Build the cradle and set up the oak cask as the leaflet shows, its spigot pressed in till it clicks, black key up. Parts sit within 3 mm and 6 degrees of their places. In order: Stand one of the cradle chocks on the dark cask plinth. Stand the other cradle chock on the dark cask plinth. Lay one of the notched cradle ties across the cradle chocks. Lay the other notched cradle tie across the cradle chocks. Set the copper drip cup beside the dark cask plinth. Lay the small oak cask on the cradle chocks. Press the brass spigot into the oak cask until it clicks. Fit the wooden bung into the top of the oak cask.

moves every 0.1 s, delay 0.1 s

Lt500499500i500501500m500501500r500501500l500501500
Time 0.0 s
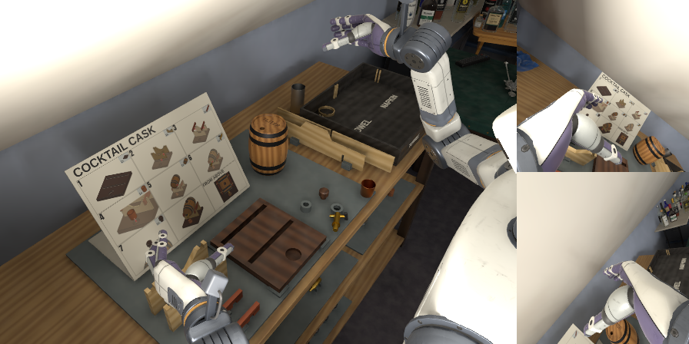C542 R542593475409530528528494596096t515488623i521606624m504606625r487607622l472604602e617653451 L473638362519524595598500480096t515512623i521394624m504394625r487393622l472396602e516695271

R501502500500498498500 L497503501498501501500t500489501i500512501m500512500r500512500l500509505
R502506500501495494500 L493508503495503502500i500514501r500512500l500508504
R504510500501492491500 L489513505492506503500t500486501i500513500m500512500r500512500
R505513499501490488500 L486516506489508504500t500487500i500512500m500512500r500512500l501511503
R505515499502489486500 L483519506487508505500t500487500i500512500m500512500r500512500l500513502
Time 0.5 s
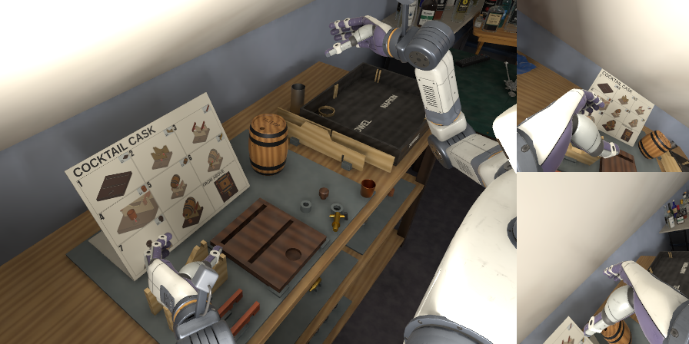C542 R543597474411540519517491598096t515488623i521606624m504606625r487607622l472604602e623653450 L469643364525534590596502473070t515496625i521412625m504409625r488409622l473409608e509692268

R505517499503488486500 L481521506486509506500t500488500i500512500m500512500r500512500l500512501
R505517499503486486500 L481522507486509506500t500489500i500512500m500512500r500512500l500508499
R506518498503485487500 L481521508486509506500t500490500i500511500m500512500r500512500l500508499
R506518499503485488500 L482521508486509505500t500491500i500505500m500505500r500505500l500503500
R506519499503485489500 L482521508486509505500t500498500i500503500m500505500r500505500l500505500
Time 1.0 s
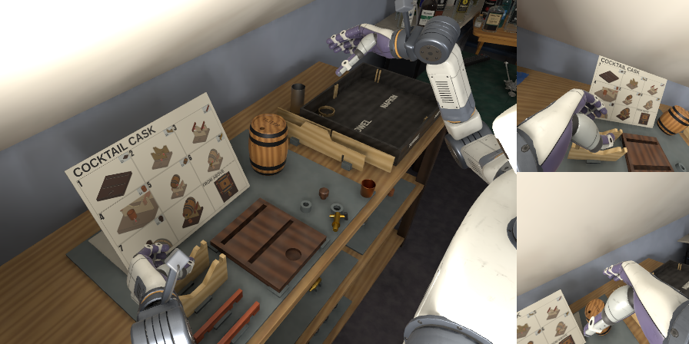C542 R546607473420561501489484598096t515488623i521606624m504606625r487607622l472604602e633652449 L460655367534558574590503456035t515479624i521430625m504428625r488427622l473425609e496683265

R506519499504484489500 L482521508486509506500t500497500m500503500
R506520498504483490500 L482522508486509506500t500497499i500503499m500502499
R506520498505483492500 L482522508486509506500t501488498i500507499m500503499
R506521498505483493500 L482522508486509506500t500496500i500502500m500501500
R506522498505483494500 L483520508487509505500t500492499i500504500m500503500
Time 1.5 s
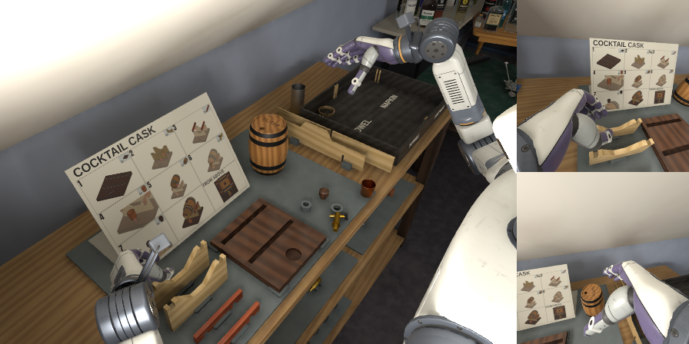C542 R550618471434574485458481589096t515488623i521606624m504606625r487607622l472604602e639655445 L450668370537578550581499441022t516470623i521435625m504431625r488430622l473428609e485675269

R507523498506482495500 L485518508488508505500t499505501i500496501m500499501
R507524497507482497500 L488516506490506504500
R507524497507482499500 L490513505492505503500
R508525497508482500500 L494508503495503502500
R508525497509482501500
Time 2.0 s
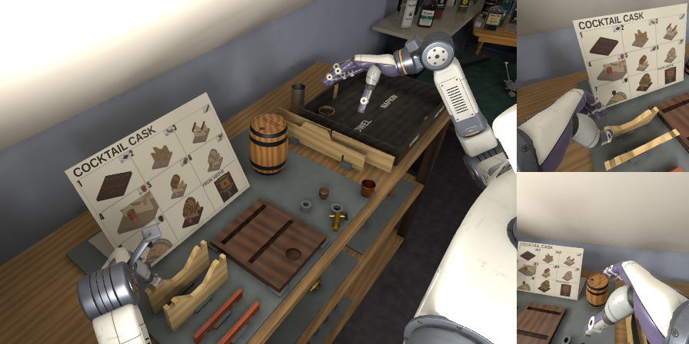C542 R554631469444579474431474568096t515488623i521606624m504606625r487607622l472604602e643663439 L444675373537587533574494433029t515475624i521431626m504431626r488430622l473428609e479670275

R508527496509483503500
R509527496510484505500
R509527496511485506500
R509528496511486507500
R509528495511488508500
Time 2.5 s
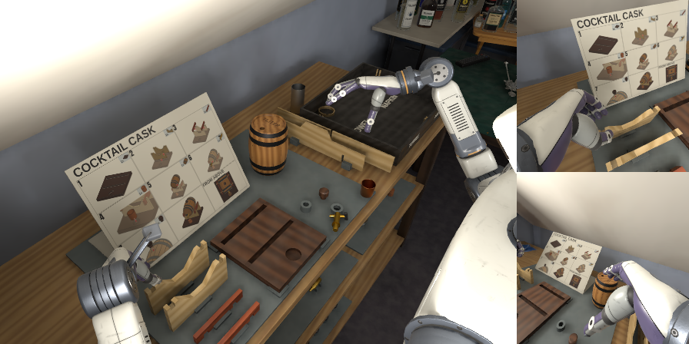C542 R558645467445579474419457540096t515488623i521606624m504606625r487607622l472604602e643675428 L444675373537587533574494434029t515475624i521431626m504431626r488430622l473428609e479670275

R509526495511490508500
R508521496510492507500
R506517497508494506500
R504511498505496504500
hold
